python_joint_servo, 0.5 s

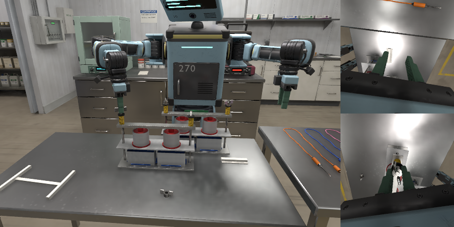R joints 110 50 -104 89 96 -84 105, 507 -331 265, 0 0 -100, -92 -38 0, 21. L joints 96 51 -77 88 87 -100 -60, 504 339 306, 0 0 -100, 99 -11 0, 42. Torso joints 509. Base. Camera 1397 -45 587, -93 -8 -35, -8 100 0
right.servo_j([1.912, 0.881, -1.820, 1.545, 1.680, -1.460, 1.825])
right.gripper.move(0.021)
left.servo_j([1.671, 0.897, -1.342, 1.539, 1.523, -1.748, -1.052])
left.gripper.move(0.042)
torso.move(0.509)
base.move(0.000, 0.000, 0.000)

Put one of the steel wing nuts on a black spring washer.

right.servo_j([1.914, 0.876, -1.832, 1.538, 1.686, -1.455, 2.313])
right.gripper.move(0.056)
left.servo_j([1.667, 0.896, -1.344, 1.535, 1.522, -1.746, -1.054])
torso.move(0.510)
